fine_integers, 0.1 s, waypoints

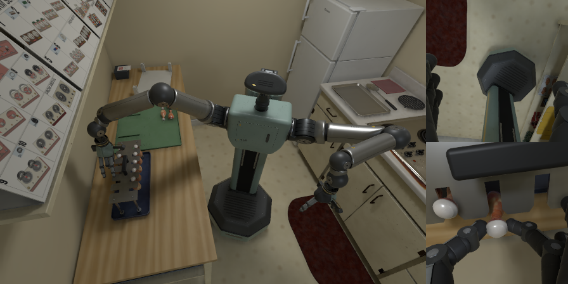R 400 -698 174, 4 -1 -100, 93 37 4, 18, tips 0 -19 144, 23 78 145, 0 17 146, -23 78 145. L 354 340 132, 0 1 -100, 48 -88 -1, 126, tips 0 76 145, 23 -74 147, 0 -74 147, -23 -74 147. Base. Camera 953 -29 1106, -66 -16 -74, -24 97 1
39989,-69755,17403,17426,25599,212,1813,0,-1914,14420,2303,7752,14546,0,1669,14618,-2303,7758,14535,35410,33957,13156,-30375,-7795,24,12610,0,7573,14486,2303,-7407,14654,0,-7408,14654,-2303,-7408,14653,0,0,0

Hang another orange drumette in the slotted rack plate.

38891,-67382,17274,18466,24964,417,370,0,-1115,14166,2303,7743,14553,0,493,14139,-2303,7772,14457,35470,34002,13115,-30412,-7606,45,12610,0,7575,14485,2303,-7409,14653,0,-7409,14653,-2303,-7409,14653,-73,-60,7
